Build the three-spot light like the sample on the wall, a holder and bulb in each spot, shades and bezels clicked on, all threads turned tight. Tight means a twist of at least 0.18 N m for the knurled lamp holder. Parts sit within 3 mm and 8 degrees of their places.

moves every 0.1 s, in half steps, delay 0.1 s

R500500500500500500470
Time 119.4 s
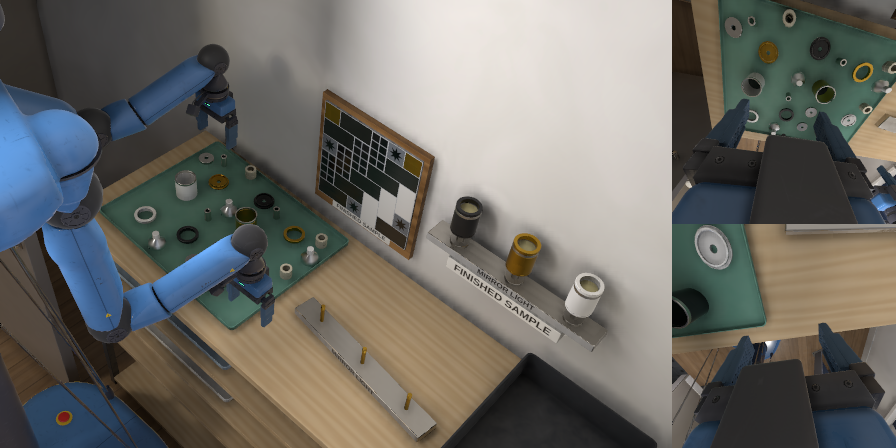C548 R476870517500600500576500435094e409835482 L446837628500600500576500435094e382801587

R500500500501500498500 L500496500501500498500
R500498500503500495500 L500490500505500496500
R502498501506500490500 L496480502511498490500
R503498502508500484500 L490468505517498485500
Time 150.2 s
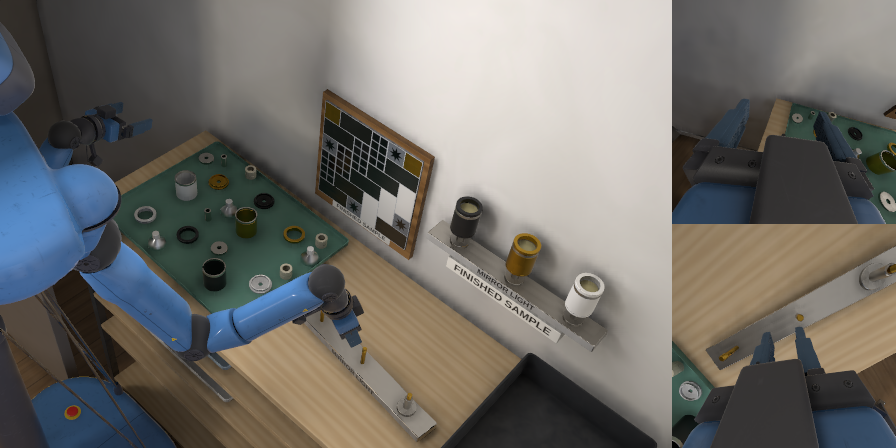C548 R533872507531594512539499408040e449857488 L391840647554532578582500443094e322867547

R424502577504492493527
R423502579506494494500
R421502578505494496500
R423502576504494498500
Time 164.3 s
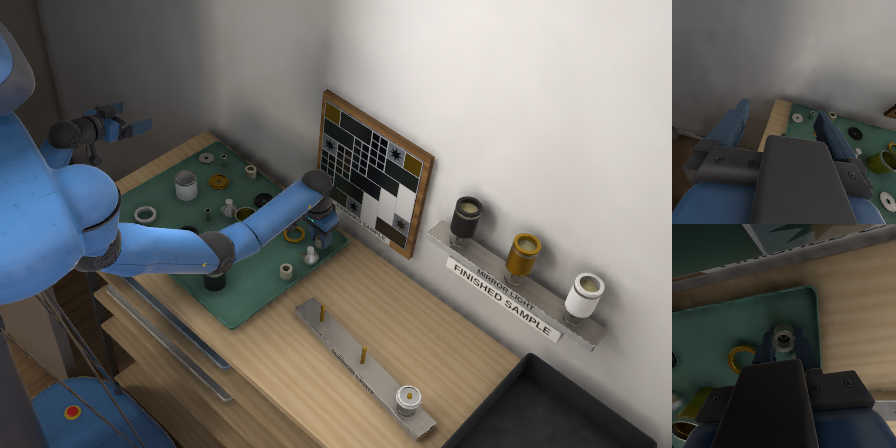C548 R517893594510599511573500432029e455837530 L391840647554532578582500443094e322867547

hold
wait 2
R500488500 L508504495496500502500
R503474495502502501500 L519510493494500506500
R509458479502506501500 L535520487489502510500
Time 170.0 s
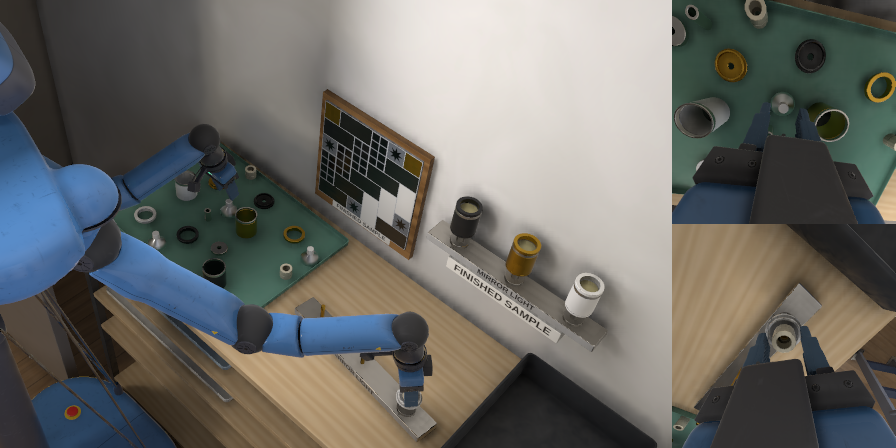C548 R567876471514599501504500400046e480831477 L454877619520596522573500432039e374851576

R502500501499500513500
R500500500498500518500
R500498500499500516500
R500498500500492512500
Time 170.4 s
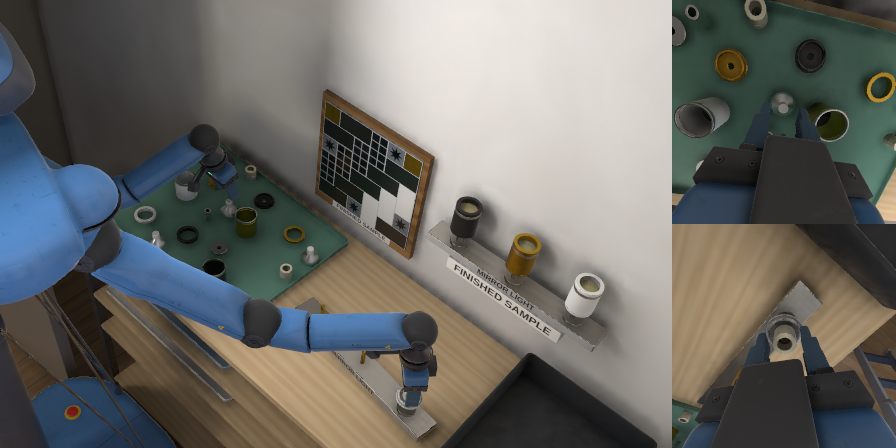C548 R567876472505600500504500400046e485824477 L454877619520596522573500432039e374851576

R500498500500456504500
R498498499500416500500
R498500499500398500500
R500500500500394500500
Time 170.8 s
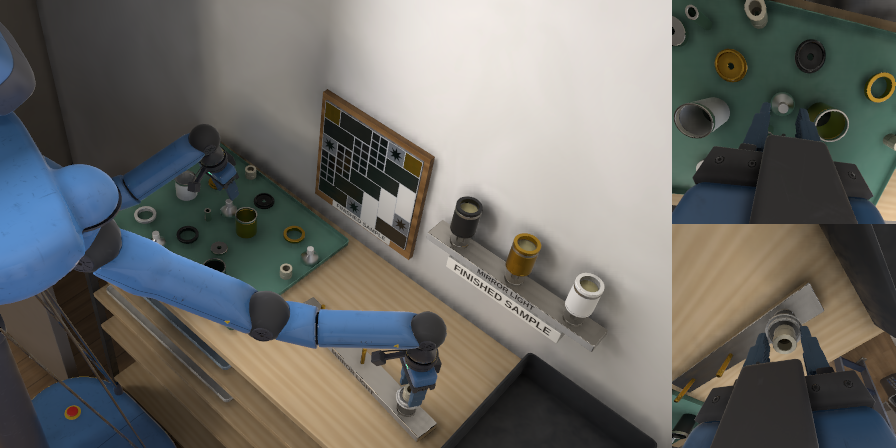C548 R567876472500600500536500407046e487819477 L454877619520596522573500432039e374851576

R500498500500394500500
R500498500500394500500
R500500500500394500500
R500500500500394500500
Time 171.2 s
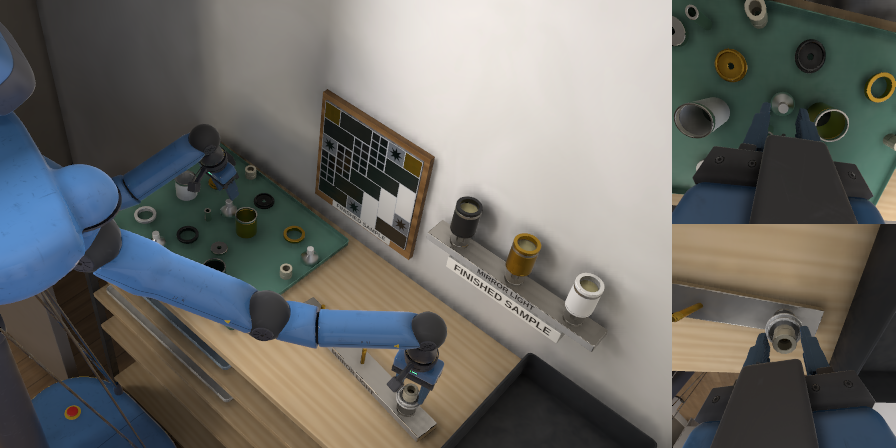C548 R567876471499600500592501461046e488818477 L454877619520596522573500432039e374851576

R500498500501394498500
R500498500501394498500
R498500499498394499500
R500500500498394499500
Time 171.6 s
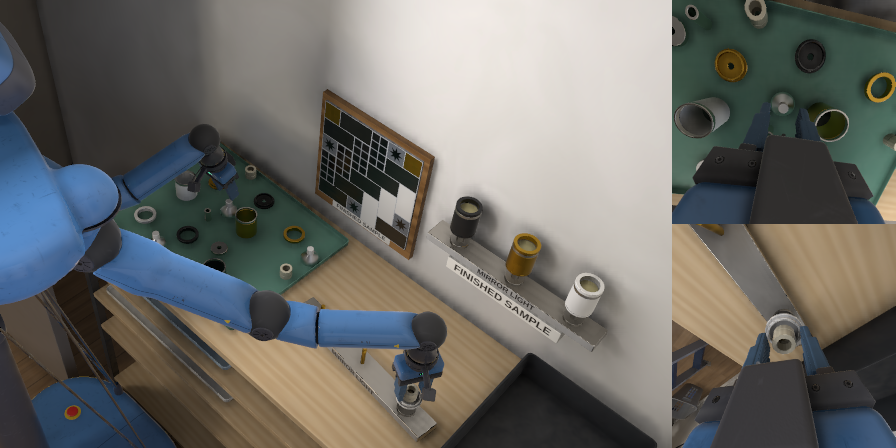C548 R567876472500600501592500540046e488818477 L454877619520596522573500432039e374851576

R500500500500394500500
R500498500500402500500
R498498499500440500500
R498500499500478500500
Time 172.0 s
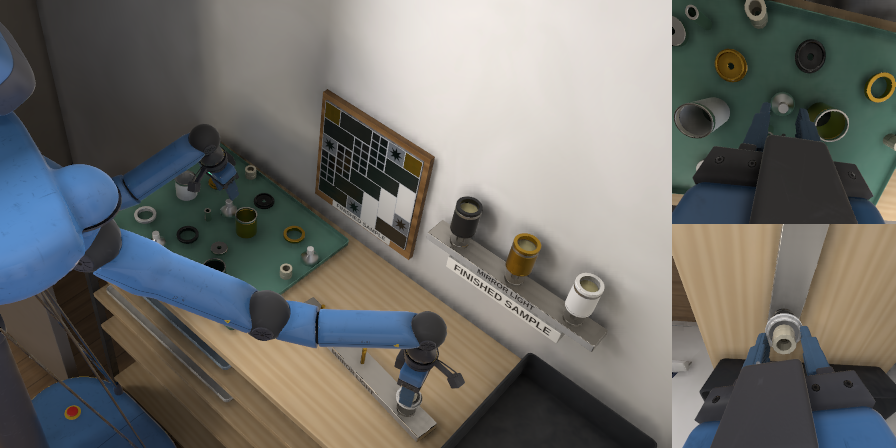C548 R567876471500600500537500593046e488819477 L454877619520596522573500432039e374851576

R500500500
R500498500500500500472
hold
hold
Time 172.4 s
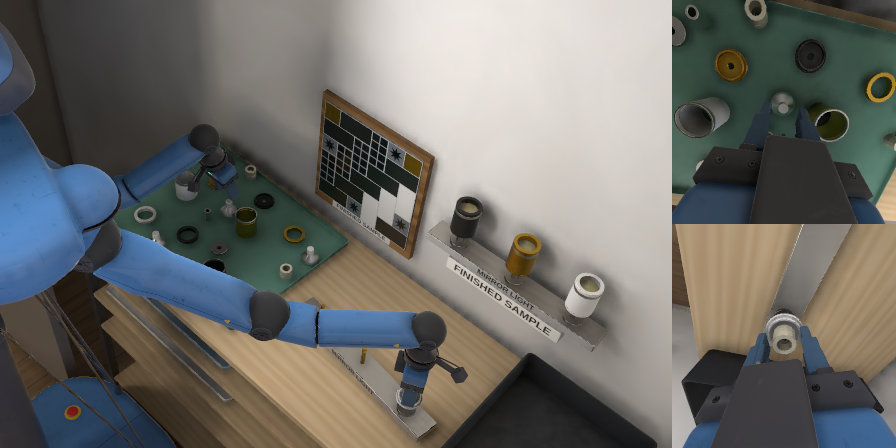C548 R567876471500600500528500596046e488819477 L454877619520596522573500432039e374851576

hold
hold
hold
R500500500500508500500
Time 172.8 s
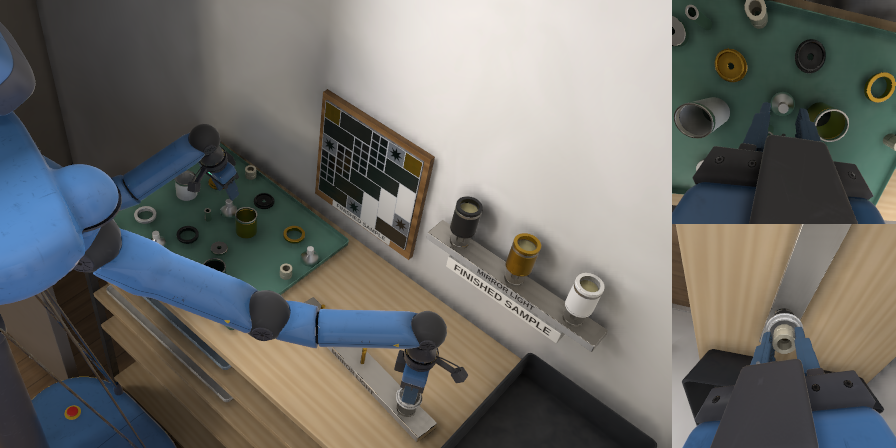C548 R567876471500600500528500596031e488819477 L454877619520596522573500432039e374851576

R500500500500546500500
R500500500500588500500
R500500500500606500500
R500500500500610500500
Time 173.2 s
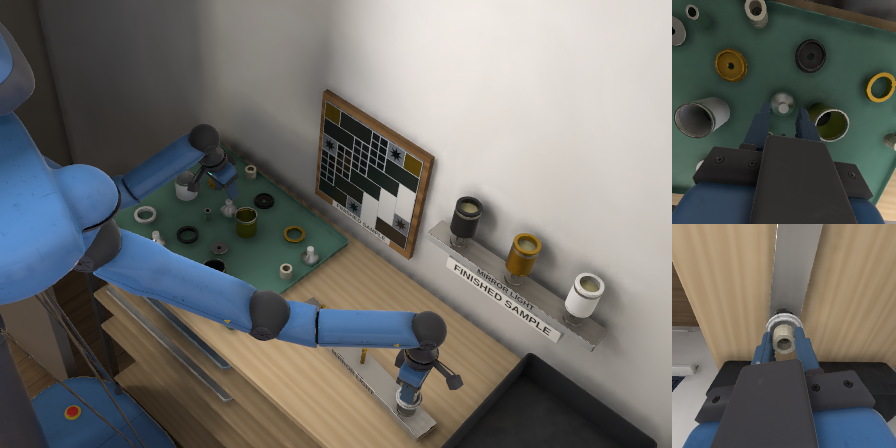C548 R567876471500600500559500581031e488818477 L453877619520596522573500432039e374851576

R500500500500610500500
R500500500500610500500
R500500500500610500500
R500498500500610500500
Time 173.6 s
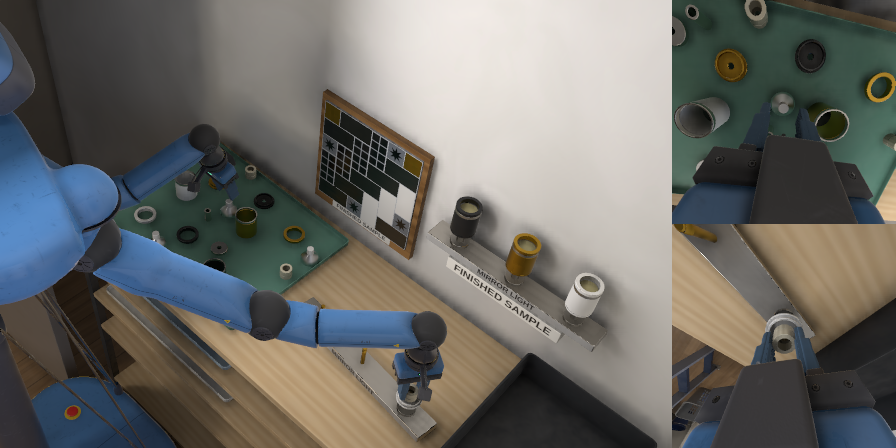C548 R567876471500600500599500511031e488818477 L453877619520596522573500432039e374851576

R500498500500608500500
R500498500500610500500
R500498500500610500500
R500498500500610500500
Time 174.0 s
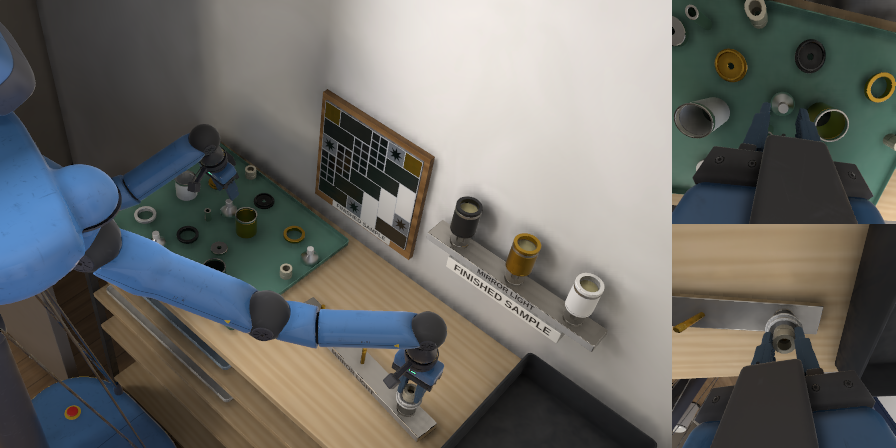C548 R567876471500600500575500434031e488818477 L454877619520596522573500432039e374851576

R500498500500610500500
R500498500500610500500
R500498500500610500500
R500498500500610500500
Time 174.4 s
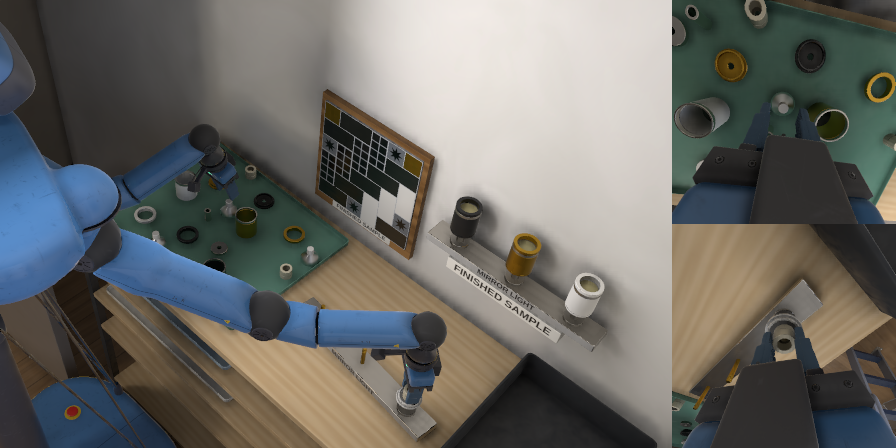C548 R567876471500600500502500400031e488819477 L454877619520596522573500432039e374851576

R500498500500610500500
R500498500500610500500
R500498500500610500500
R500496500500608500500
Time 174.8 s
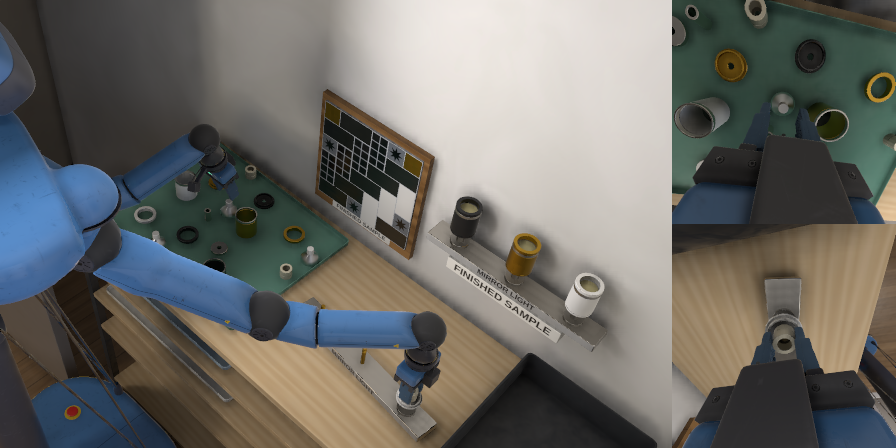C548 R567876471500600500427500431031e487819477 L454877619520596522573500432039e374851576

R500496500500610500500
R500496500500610500500
R500496500500610500500
R498496499500610500500
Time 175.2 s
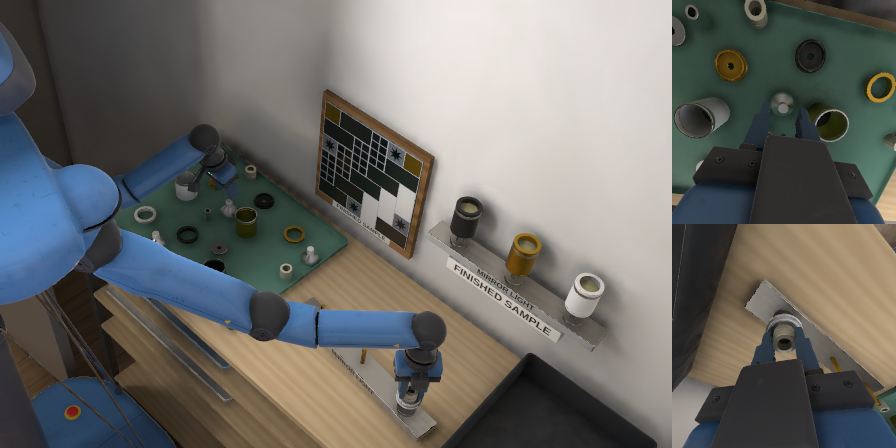C548 R567876471500600500400500507031e487819477 L454877619520596522573500432039e374851576

R498496499500610500500
R498496499500610500500
R500496500500610500500
R499496502500602500512
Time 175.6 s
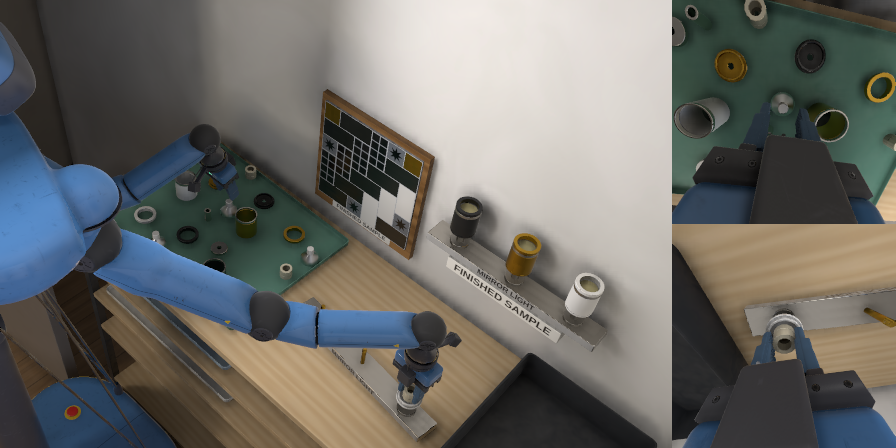C548 R567876471500600500438500579031e487819477 L454877619520596522573500432039e374851576

R497496501500564500500
hold
hold
R497498501500500500500
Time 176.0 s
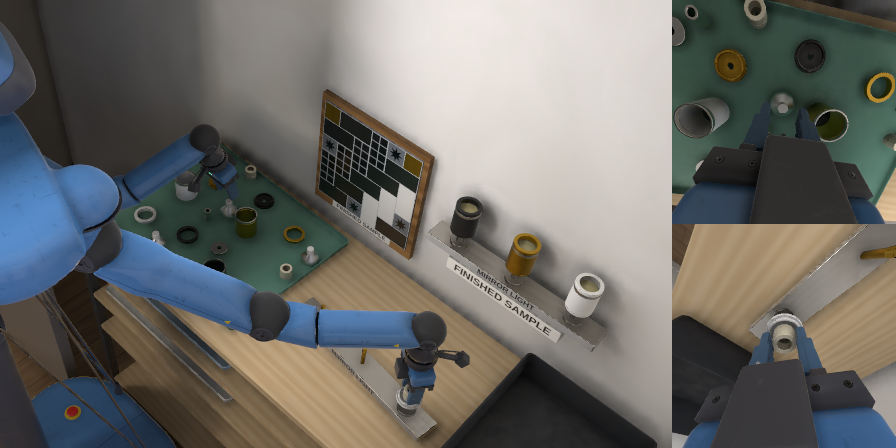C548 R567876471500600500482500598042e487819477 L454877619520596522573500432039e374851576

hold
hold
hold
hold
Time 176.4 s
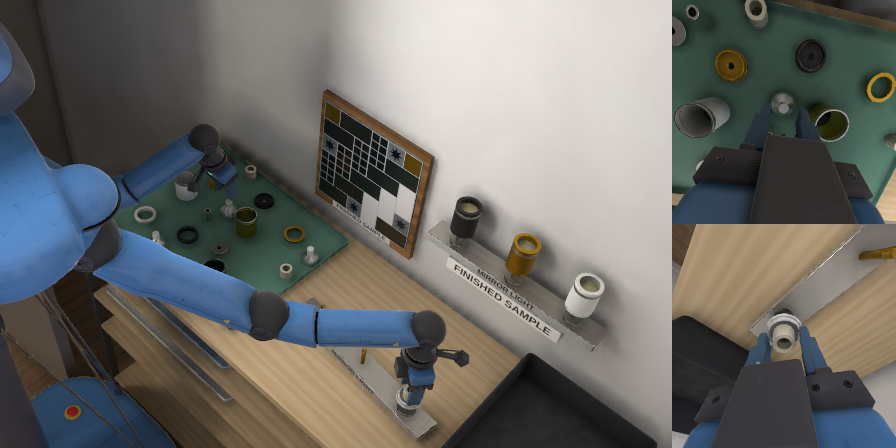C548 R567875472500600500483500598043e487819477 L453877619520596522573500432039e374851576

R500498500500456500500
R500498500500412500500
R500498500500398500500
R500500500500398500500
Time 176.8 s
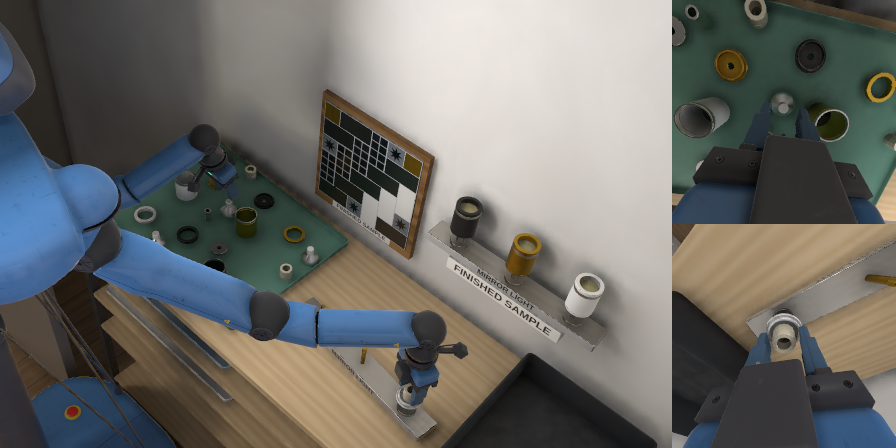C548 R567875472500600500452500588043e487819477 L454877619520596522573500432039e374851576

R500500500500396500500
R498500499500396500500
R498498499500396500500
R500498500500398500500
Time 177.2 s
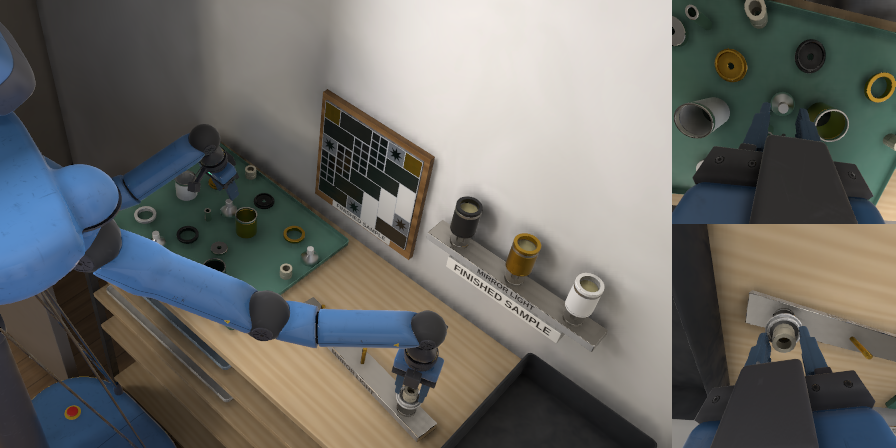C548 R567876472500600500404500528043e487819477 L454877619520596522573500432039e374851576

R500498500500398500500
R500500500500396500500
R498500499500396500500
R498500499500398500500
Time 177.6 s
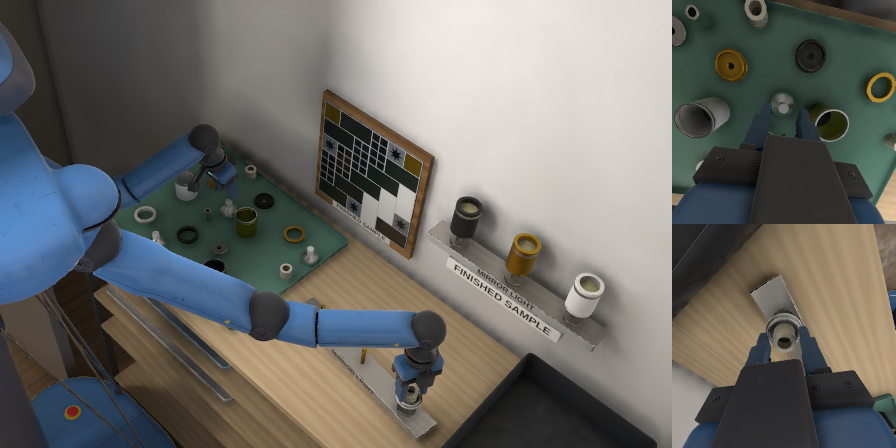C548 R567875472500600500412500452043e487819477 L454877619520596522573500432039e374851576

R500500500500398500500
R500498500500396500500
R500498500500396500500
R500500500500396500500
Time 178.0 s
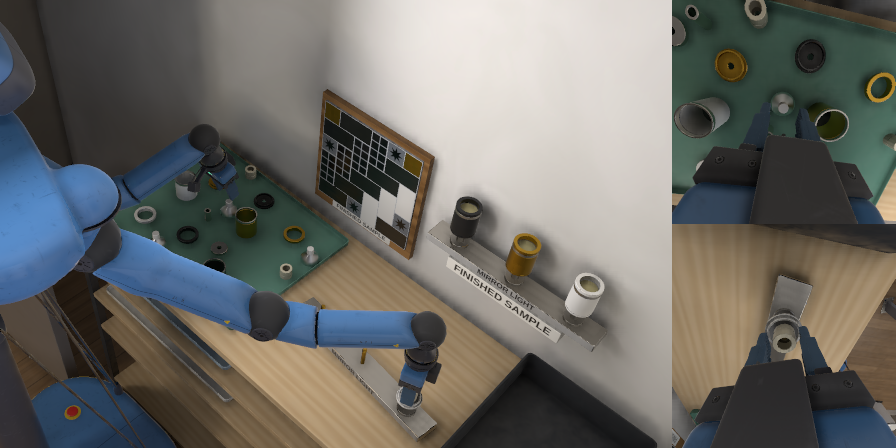C548 R567876472500600500471500404043e487819477 L454877619520596522573500432039e374851576

R500500500500396500500
R500498500500396500500
R498498499500398500500
R498498499500398500500
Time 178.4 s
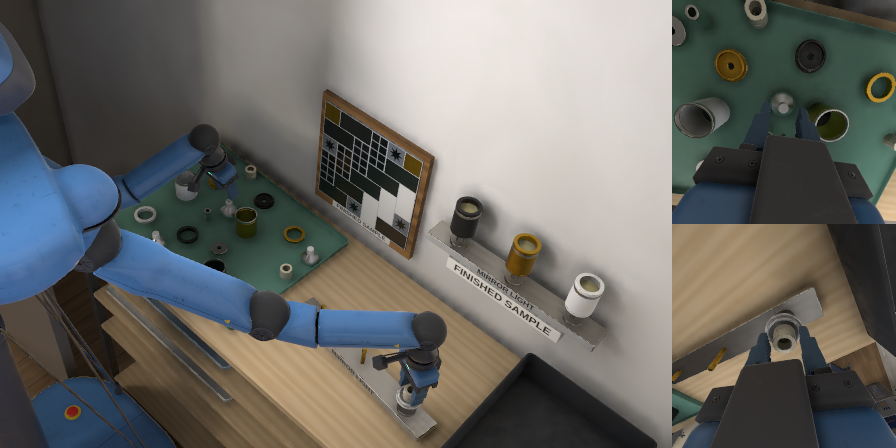C548 R567876472500600500548501412043e488818477 L454877619520596522573500432039e374851576

R500500500498396499500
R500498500498396499500
R499498502500396500500
R500500500500396500500
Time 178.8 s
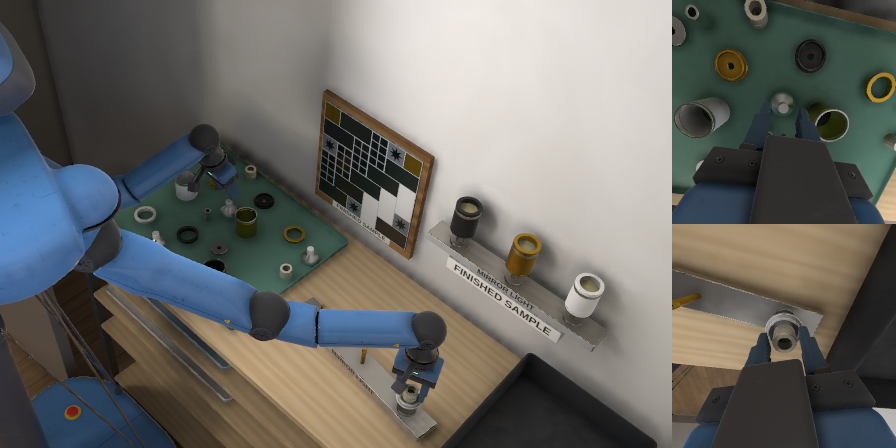C548 R567875471500600500596500472043e488819477 L454877619520596522573500432039e374851576

R498500499500398500500
R498498499500398500500
R500498500500396500500
R500500500500404500500
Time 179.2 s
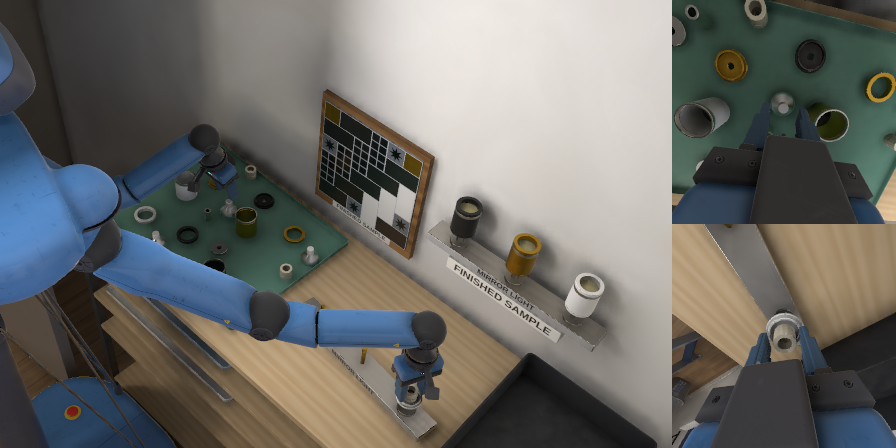C548 R567875471500600500588500548043e487819477 L454877619520596522573500432039e374851576

R500500500500440500500
R500500500500478500500
hold
R500498500500500500475
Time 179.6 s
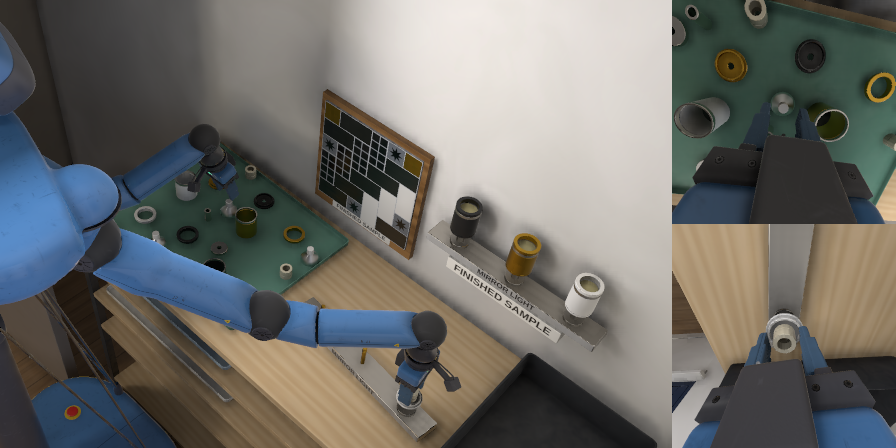C548 R567876471500600500557500582043e488818477 L454877619520596522573500432039e374851576

hold
hold
hold
hold
hold
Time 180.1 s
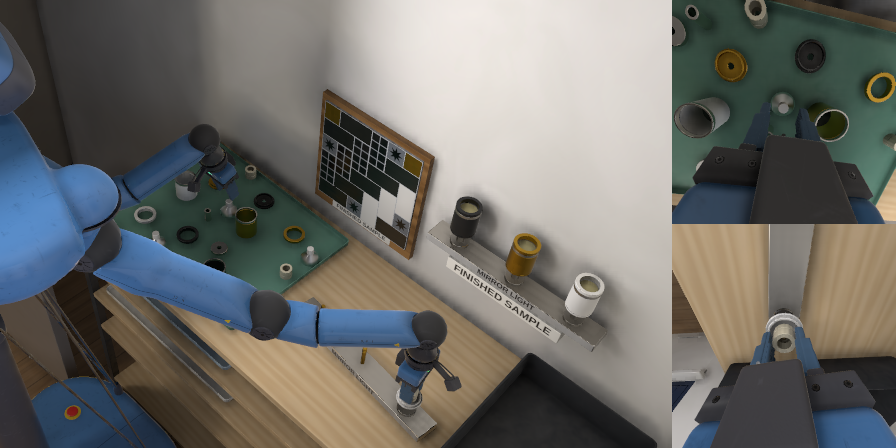C548 R567875471500600500557500582031e488818477 L454877619520596522573500432039e374851576

R498500499500508500500
R498500499500544500500
R498500499500584500500
R498500499500600500500
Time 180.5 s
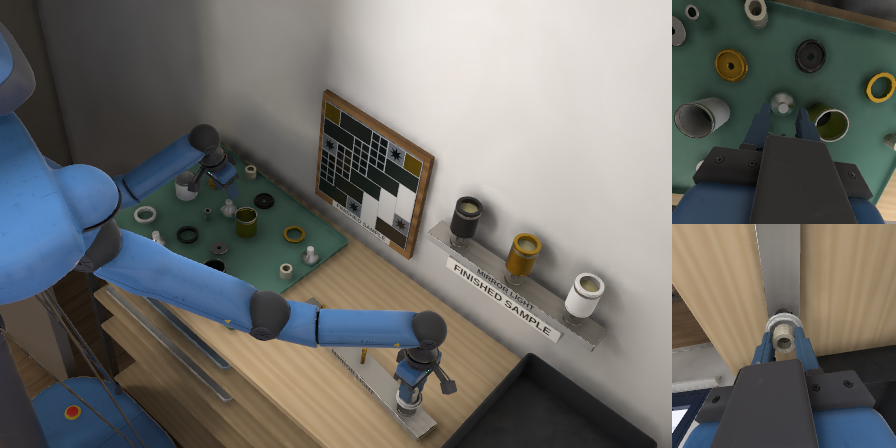C548 R567875471500600500574500567031e488818477 L454877619520596522573500432039e374851576

R498500499500602500500
R497500501500604500500
R499500502500604500500
R500500500500602500500
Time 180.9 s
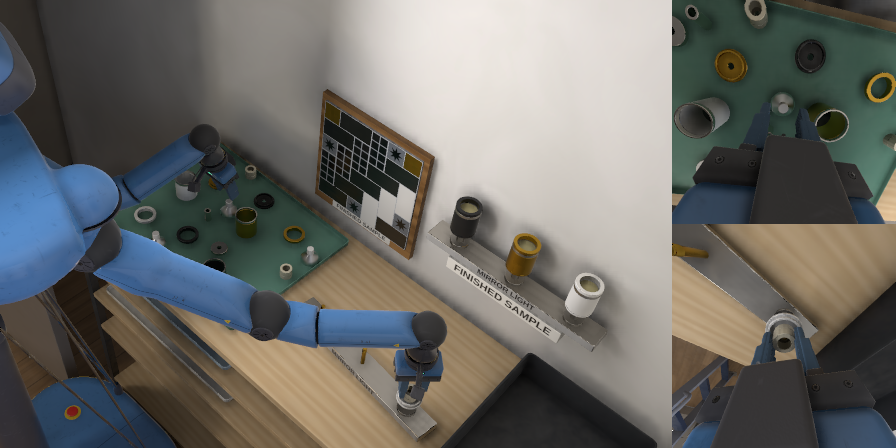C548 R567875471500600500600500495031e488819477 L454877619520596522573500432039e374851576

R498500499500604500500
R498500499500604500500
R500500500500604500500
R500500500500604500500
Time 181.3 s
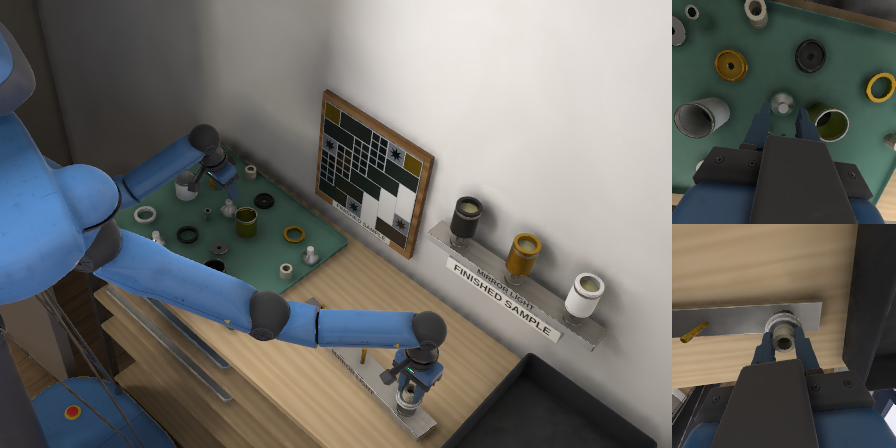C548 R567876471500600500567500426031e488819477 L454877619520596522573500432039e374851576

R500500500500604500500
R500500500500604500500
R500500500500604500500
R500500500500602500500
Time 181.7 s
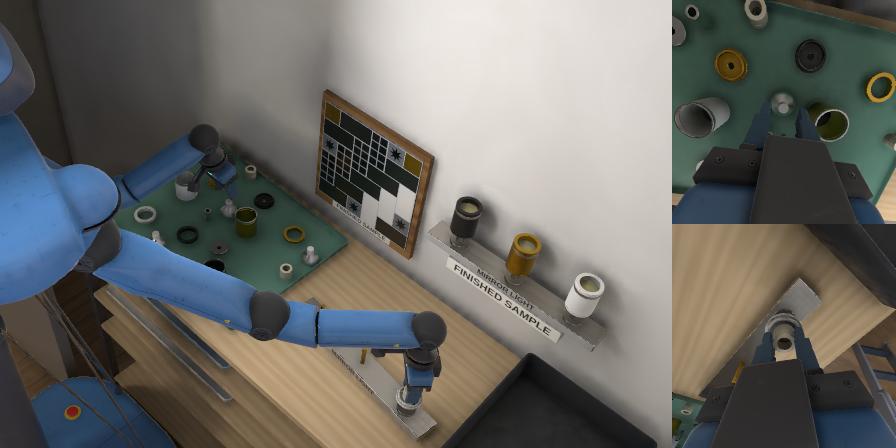C548 R567876471500600500495500400031e488818477 L454877619520596522573500432039e374851576

R500500500500602500500
R500500500500604500500
R500500500500604500500
R500500500500604500500
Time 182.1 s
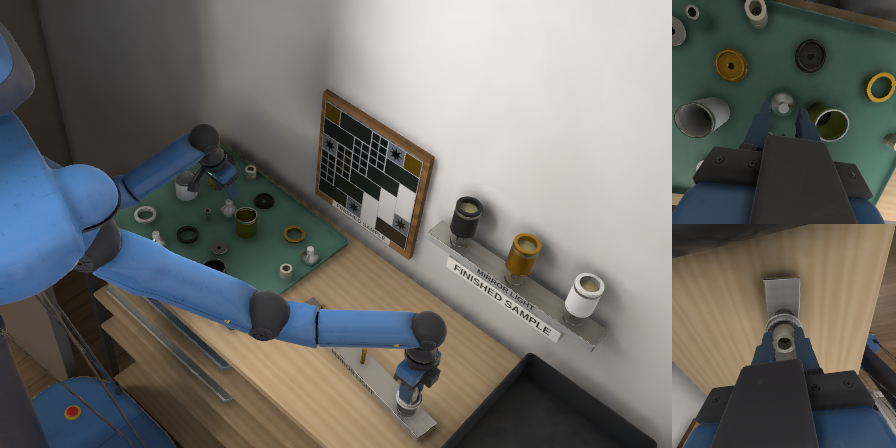C548 R567876471500600500426500433031e488819477 L453877619520596522573500432039e374851576

R500500500500604500500
R500500500500604500500
R500500500500604500500
R500500500500604500500
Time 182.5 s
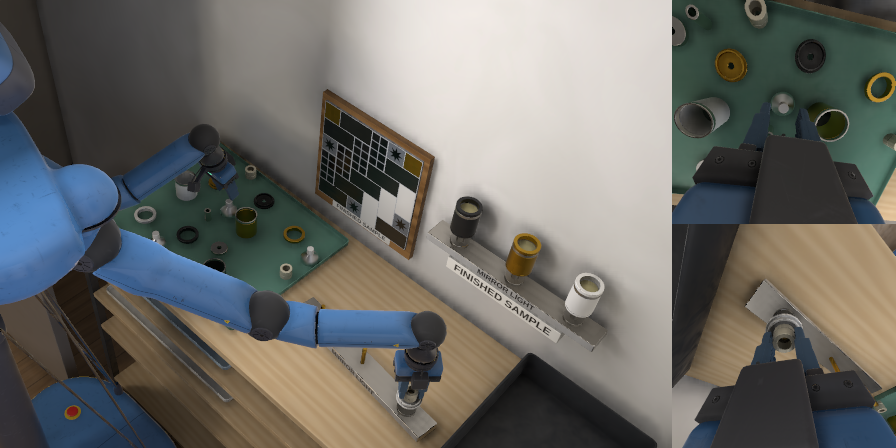C548 R567876471500600500400500505031e487819477 L453877619520596522573500432039e374851576

R500500500500602500500
R500500500500602500500
R500500500500604500500
R500500500500604500500
